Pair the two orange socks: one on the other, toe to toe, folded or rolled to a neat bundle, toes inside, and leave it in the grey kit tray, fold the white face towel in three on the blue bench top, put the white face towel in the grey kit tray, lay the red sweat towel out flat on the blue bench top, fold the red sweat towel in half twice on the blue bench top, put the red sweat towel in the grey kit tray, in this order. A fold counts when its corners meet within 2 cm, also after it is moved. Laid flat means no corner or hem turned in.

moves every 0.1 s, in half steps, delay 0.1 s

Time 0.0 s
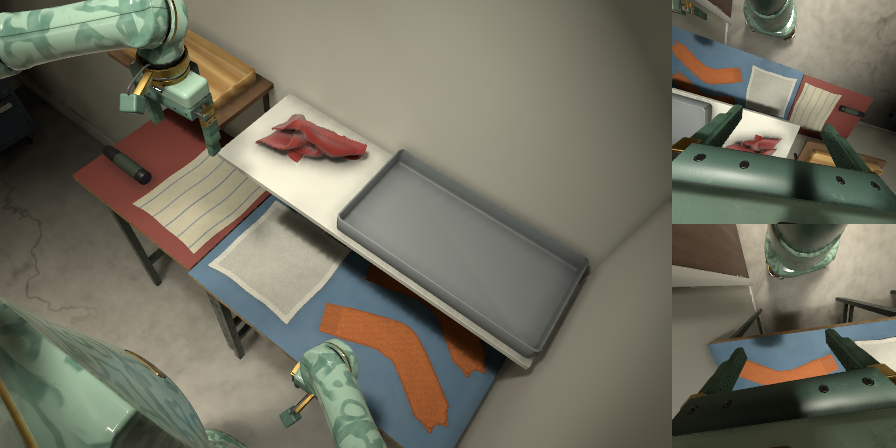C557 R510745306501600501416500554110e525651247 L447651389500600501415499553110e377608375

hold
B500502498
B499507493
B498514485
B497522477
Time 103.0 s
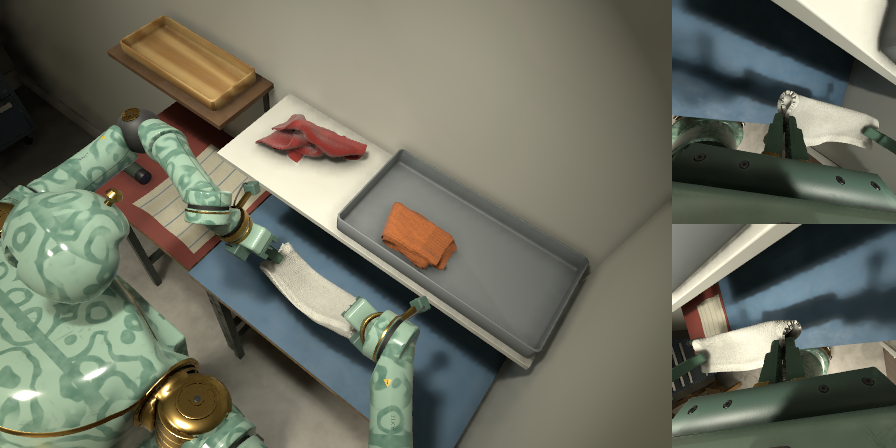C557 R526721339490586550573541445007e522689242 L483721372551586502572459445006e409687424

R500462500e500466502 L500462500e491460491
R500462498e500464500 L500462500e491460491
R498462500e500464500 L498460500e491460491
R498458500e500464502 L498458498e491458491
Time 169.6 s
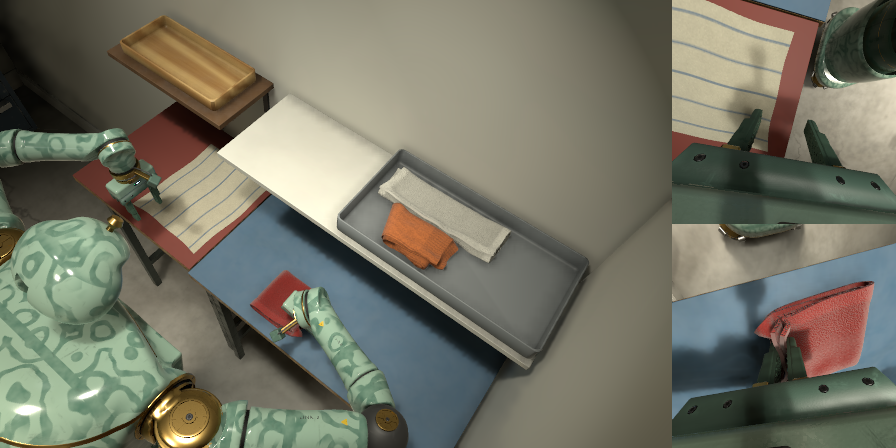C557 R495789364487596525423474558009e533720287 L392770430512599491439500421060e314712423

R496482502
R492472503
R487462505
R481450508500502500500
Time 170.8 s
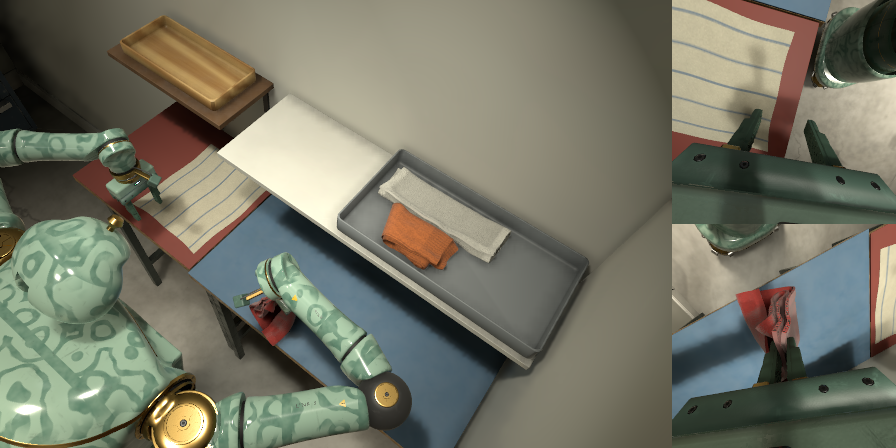C557 R480756368495596526441476577009e532704301 L392770431512599491439500421060e314712423

R498438478498536500500
R516442467498536500500
R529446459498536500500
R535450456498538500500
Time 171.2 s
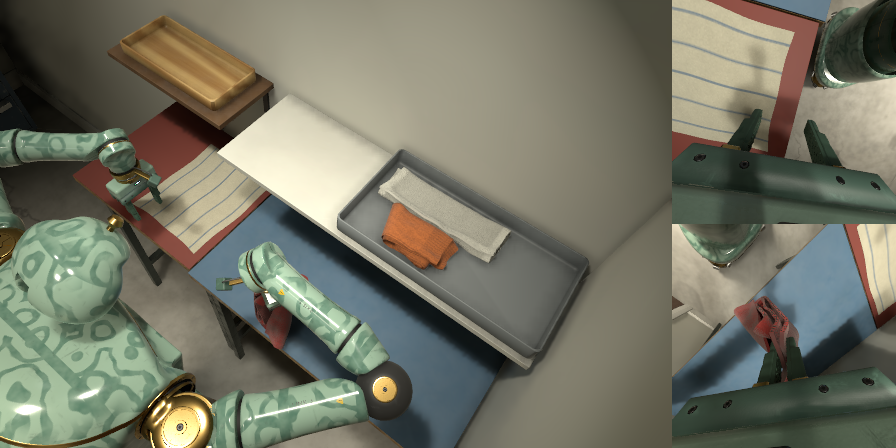C557 R481742362502597526463476590009e532697296 L392770431512599490439500421060e314712423

R537450454498538500500
R537450452496538498500
R539450452496538498500
R541450454498538500500
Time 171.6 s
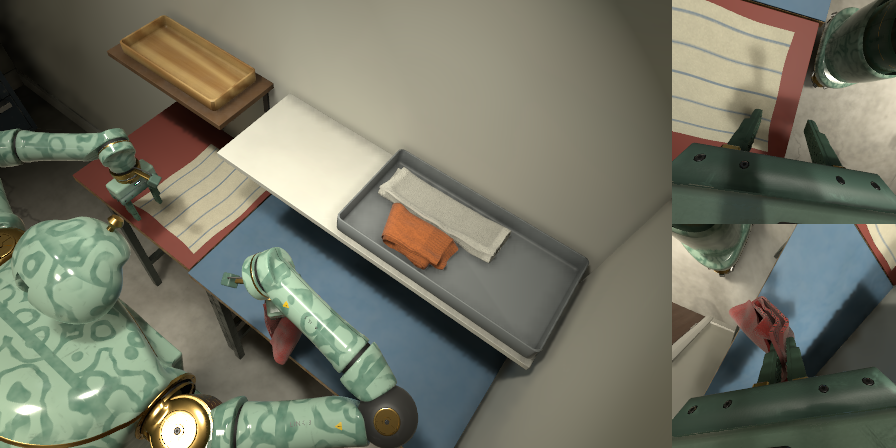C557 R491730351510597523493478597009e532692285 L392770431512599490439500421060e314712423

R545448457498538500500
R554448462500538498500
R564448467502538496500
R573448472502538496500
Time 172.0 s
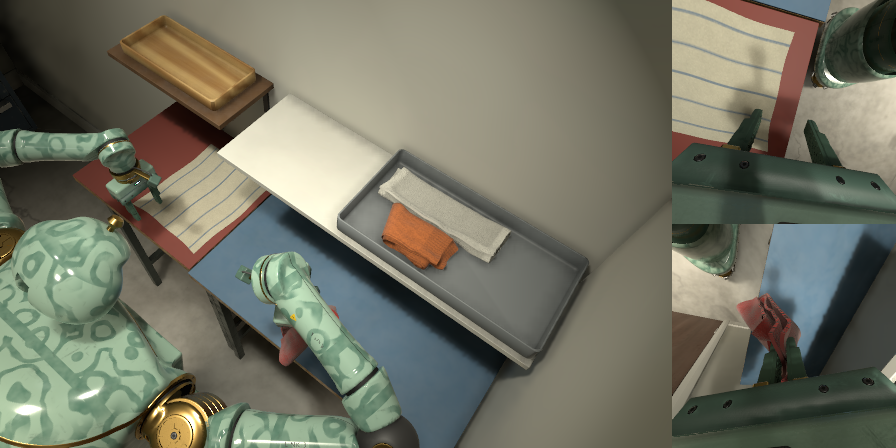C557 R502719342516597520520477595009e530689274 L392770431512599490439500421060e314712423

R579446476504538496500
R581446479506538497500
R581448479507538495500
R575452480505534494500
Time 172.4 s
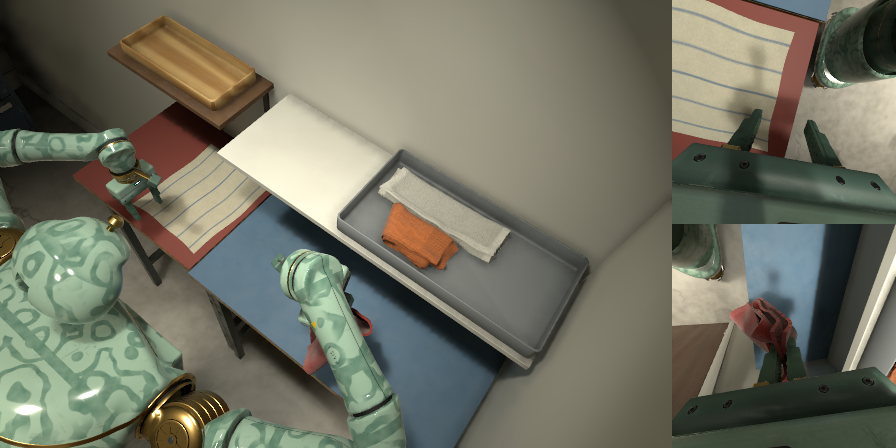C557 R517709338522596519542473587009e528688267 L392770431512599491439500421060e314712423

R562460485504528496500
R545470489502520496500
R529480493502512496500
R515490496502506498500
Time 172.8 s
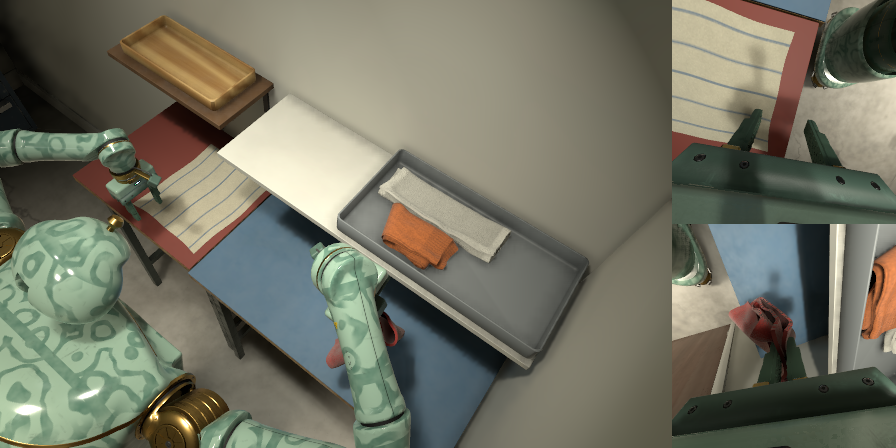C557 R528701335527595517557470577009e527685265 L392770431512599491439500421060e314712423

hold
R502500500500502500500
hold
hold
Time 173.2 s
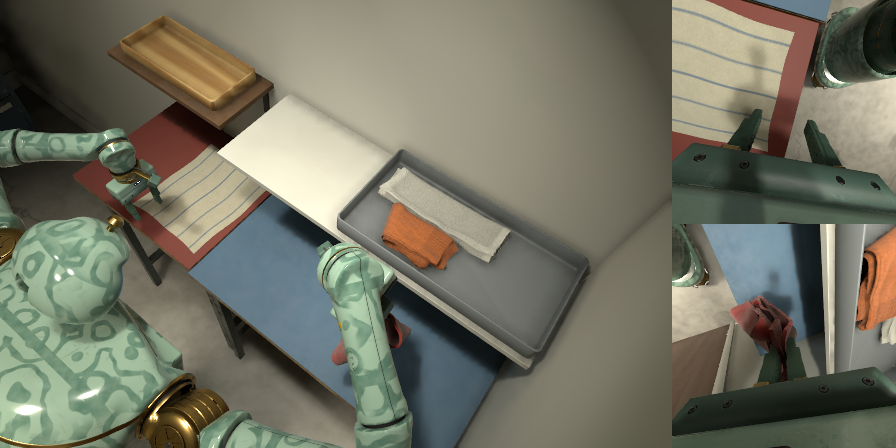C557 R530701335528595517558469575009e527685265 L392770431512599491439500421060e314712423

R498496498 L500496500
R498486498e496486498 L500486500e500494498
R498474498e492472495 L500474498e498486496
R496462496e492462495 L498464498e499478494
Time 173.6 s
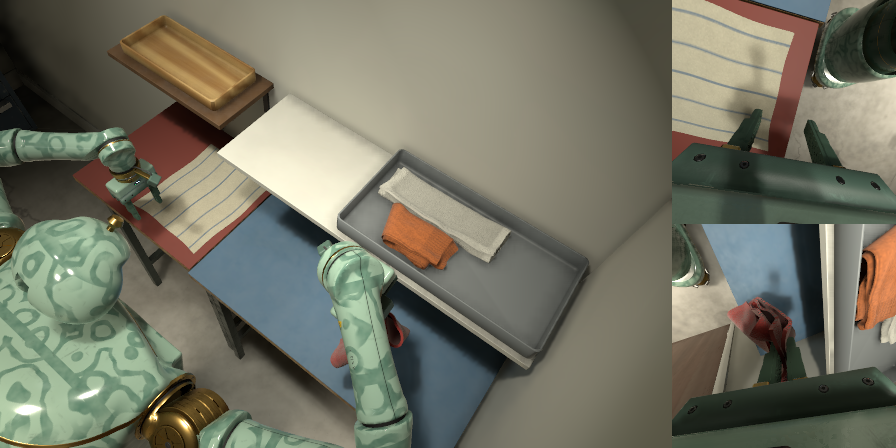C557 R530699335528595517558469576009e526682264 L392768431512599491439500421060e314711422

R496456496500502498500e490454495 L498456498502500500500e499470492
R498446498e490446495 L500448500e499462492
R498450498e490448495 L498450500e501460494
R500456500502500500500e492454495 L500456500e501462494
